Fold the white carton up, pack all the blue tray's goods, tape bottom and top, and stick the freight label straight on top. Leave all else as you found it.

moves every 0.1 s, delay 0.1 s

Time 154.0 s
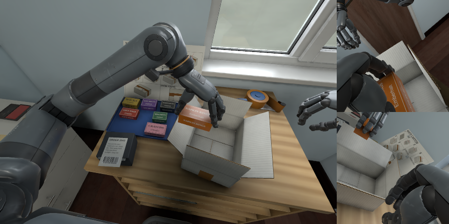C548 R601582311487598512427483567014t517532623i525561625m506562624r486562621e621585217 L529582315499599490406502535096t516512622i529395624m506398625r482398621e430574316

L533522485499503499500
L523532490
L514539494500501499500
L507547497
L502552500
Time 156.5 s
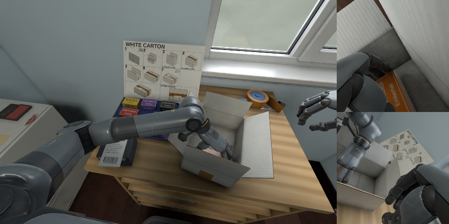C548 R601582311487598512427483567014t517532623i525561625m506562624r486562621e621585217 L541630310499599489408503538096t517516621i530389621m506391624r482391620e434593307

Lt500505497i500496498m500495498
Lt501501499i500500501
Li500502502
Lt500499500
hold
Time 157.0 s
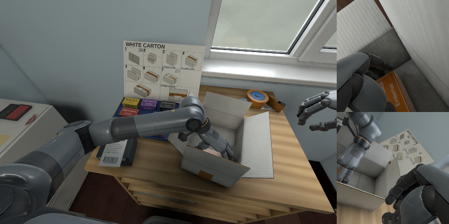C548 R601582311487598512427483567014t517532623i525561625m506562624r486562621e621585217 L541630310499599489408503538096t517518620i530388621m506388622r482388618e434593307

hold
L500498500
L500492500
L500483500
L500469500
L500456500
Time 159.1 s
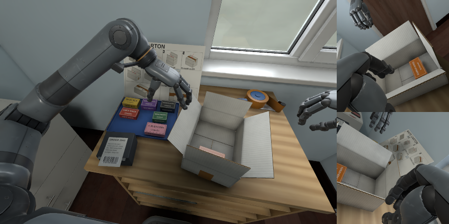C548 R601582311487598512427482567014t517532623i525561625m506562624r486562621e621585217 L494584340503600498402504520096t517517620i529395624m506390623r482389619e404574302

L479532513501498500500
L487540508
L493547504500499501500
L496549501
L497545500
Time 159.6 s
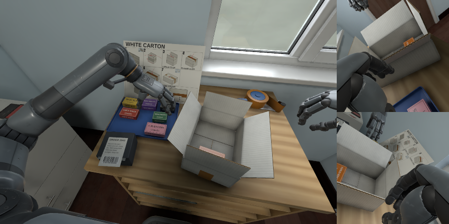C548 R601582311487598512427483567014t517532623i525561625m506562624r486562621e621585217 L487604344503600499402503518096t517517620i529395624m506390623r482389619e400582294

L497534500
L498521500
L500510500
hold
L500500500
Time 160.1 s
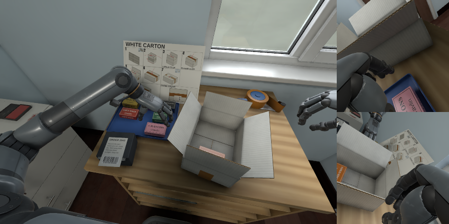C548 R601582311487598512427483567014t517532623i525561625m506562624r486562621e621585217 L486617344503600499402503518096t517517620i529395624m506390623r482389619e400586291

hold
hold
L500503500
L500509500
L500517500
L500523500
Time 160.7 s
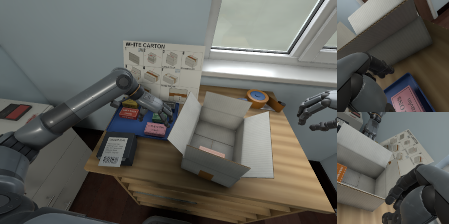C548 R601582311487598512427483567014t517532623i525561625m506562624r486562621e621585217 L486620344503600499402503518096t517517620i529395624m506390623r482389619e400587290

L500527500
L500527500
L500522500
L500517500
L499512500501499500500
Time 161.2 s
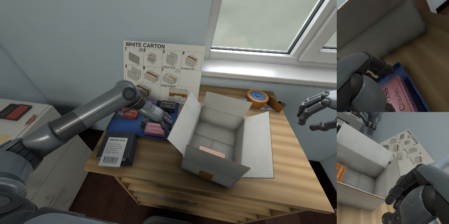C548 R601582311487598512427483567014t517532623i525561625m506562624r486562621e621585217 L486633344503600499402503518096t517517620i529395624m506390623r482389619e401591288

L500507500
L500503500
Li501495497
Li501494496
Lt500496501i500503501m500502501r500503502
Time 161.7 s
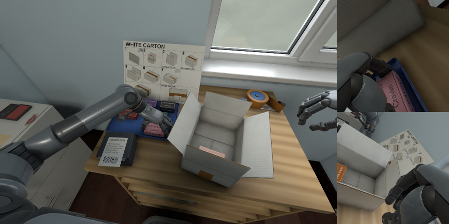C548 R601582311487598512427483567014t517532623i525561625m506562624r486562621e621585217 L486636344503600499402503517096t517517620i529393623m506390623r482389619e401592288

Lt500490503i499510501m500508502r501509502
Lt500488503i499513501m500511502r501513501
Lt500501500i500498500m500510501r501511500
Lm500512500r501512500
Lm500512500r500501500
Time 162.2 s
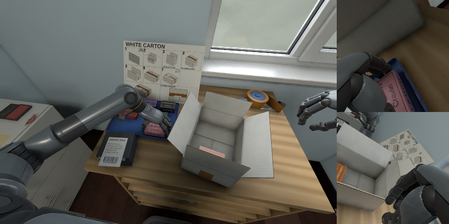C548 R601582311487598512427483567014t517532623i525561625m506562624r486562621e621585217 L486636344503600500402503517096t517515621i529396624m506404624r483405621e401592288

Lt500499500i500503501m500500501r500501500
Lt500487504i499507502m500499501r500502500
Lt500477505i499512502m500502500r500504501
Lt500471505i499515503m500506500r500505501
Lt500473504m500507500
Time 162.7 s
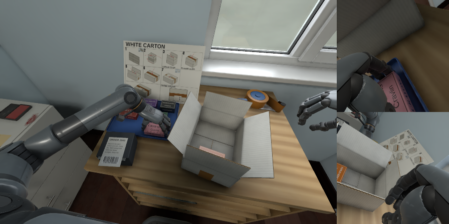C548 R601582311487598512427483567014t517532623i525561625m506562624r486562621e621585217 L486636345503600500402503517093t517511622i528401625m506404625r483404621e401592288

Lt501470505i499517501m500513500
Li499519501
Li499517500
Lt501469505i499513501m500512499
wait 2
L501496500
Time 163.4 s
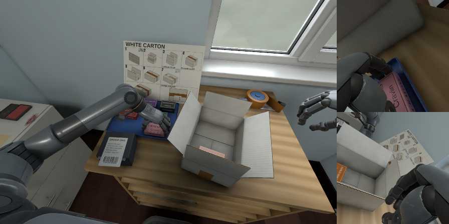C548 R601582311487598512427483567014t517532623i525561625m506562624r486562621e621585217 L486636345502600500402502517092t517512622i528404625m506404625r483404621e401592288

L501488500
L501473500
L501461499
L502449499
L503442499e498478514
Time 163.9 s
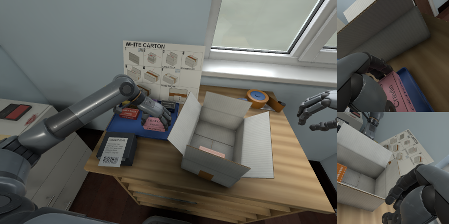C548 R601582311487598512427483567014t517532623i525561625m506562624r486562621e622585217 L487619344503600500402503517092t517512622i528403625m506404625r483403621e400587291

L504440499
L506441498499501500500
L512448496499502500500
L521457494500502500500
L531469491500503500500
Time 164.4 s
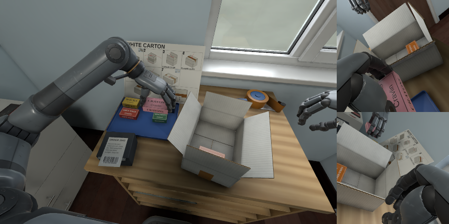C548 R601582311487598512427483567014t517532623i525561625m506562624r486562621e622585217 L493590342503600500402503519092t517512622i528403625m506404625r483403621e403576300

L540478488499504500500t500471504i499515501
L549488485500505500500
L555496483500506499500
L558499482500506499500
L559500482500506499500
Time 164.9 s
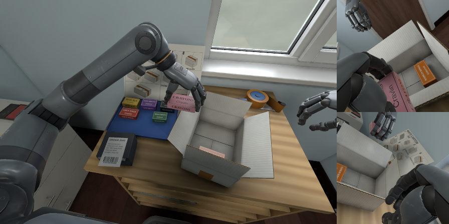C548 R601582311487598512427483567014t517532623i525561625m506562624r486562621e621585217 L519584334502600498404503529091t517511622i528404625m506404625r483403621e422574313

L555504483501506499500
L549510485501505499500
L541517487500504499500
L531525490500503499500
L521534494500502499500
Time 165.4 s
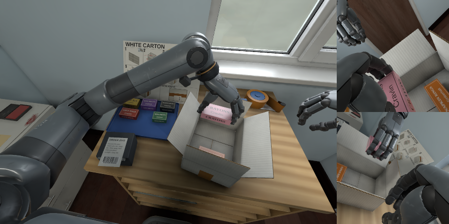C548 R601582311487598512427483567014t517532623i525561625m506562624r486562621e621585217 L544591326502600498407503537091t517511622i528404625m506404625r483403621e441576317

L512542496
L505548498
L501552499501501499500
L499552500i500514501
L499549500i500514501
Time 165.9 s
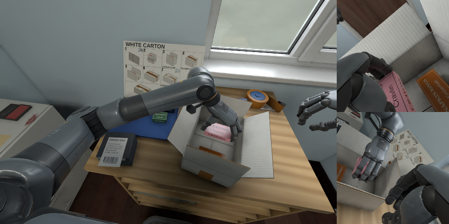C548 R601582311487598512427483567014t517532623i525561625m506562624r486562621e621585217 L548617325503600498408503539091t517511622i528404625m506404625r483403621e442586312

L500541500i500514501e497512493
L500534499t500473504i500515501
L499525499i500515501
L499517499i500515501
L500510500i500514502
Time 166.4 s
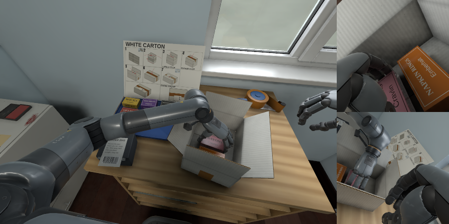C548 R601582311487598512427483567014t517532623i525561625m506562624r486562621e621585217 L548634325503600499408503539091t517511622i528404624m506404625r483403621e441592309

L500506500i500514502
Lt499473504i500515501
Li500515501r500506501
Li500515501r500506501
Li500514501r500506501
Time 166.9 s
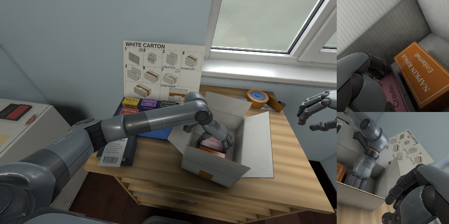C548 R601582311487598512427483567014t517532623i525561625m506562624r486562621e621585217 L548636325503600499408503539091t516511622i528404625m506404625r483403621e442592309

Lt500480504i500511502m500510500r500504500
L500501500t500493502i500504501m500503500r500501500
Lt500501500i500499500m500499500r500499500
Lt500500499i500499500m500499500r500499500
Lt500500499i500498500m500498500r500498500
Lt500501499i500498500m500498500r500497500
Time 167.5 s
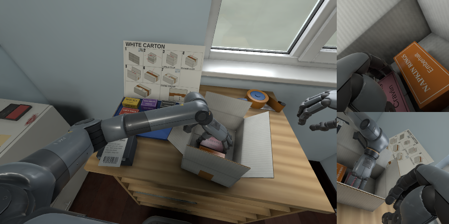C548 R601582311487598512427483567014t517532623i525561625m506562624r486562621e621585217 L548636326503600499408503539096t516517620i528401625m506402625r483401621e442592309

L500499500t500504499i500502500m500501500r499491500
L500493500t501507497i500506501m500503500r500498500
L500483500i500499500m500492499r500497499
L500468500t501503498i501494499r500496499
L500454500t500499501i501494499m500493500
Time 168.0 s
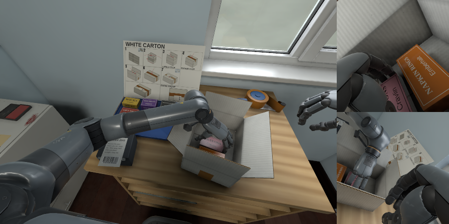C548 R601582311487598512427483567014t517532623i525561625m506562624r486562621e621585217 L547630325503600499408503539096t517523617i528402625m506398624r482396621e441590310

L500445500t500497502
L500441501t500502499i501494498m500497499
L498440502t500497500m500497499
L495444504499499501500t500495502i500498500m500500501r500502501
L488452509499497500500i499506502m500508501r500505501
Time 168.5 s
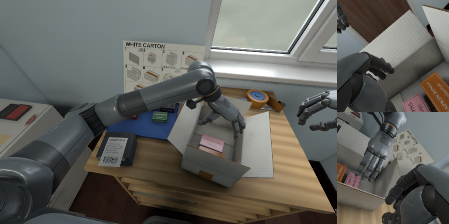C548 R601582311487598512427483567014t517532623i525561625m506562624r486562621e621585217 L547597326503600499408503538096t517520618i529392623m506391624r482392620e443578316

L480460514500496500500t500497501i499509502m500510501
L471470520500495500500i500503501m500505500r500505500
L464480525500495500500t500513493i500503500m500503500r500504500
L457489530500493500500t500504498i500505501m500503500r500505500
L452494534500492501500t500498501i500502500m500502500r500501500
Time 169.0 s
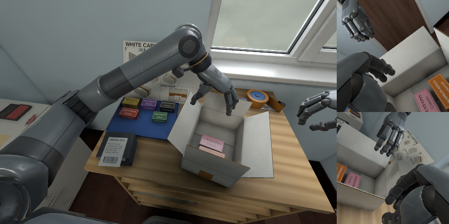C548 R601582311487598512427482567014t517532623i525561625m506562624r486562621e621585217 L532583336504600499405504531096t517524617i528401625m506400625r483399621e431572316

L450498535499492501500t500491504r500502500
L450500535499492500500t500495502i500499499
L454505531500492500500e472497489
L459511527500493501500
L466521522500495501500
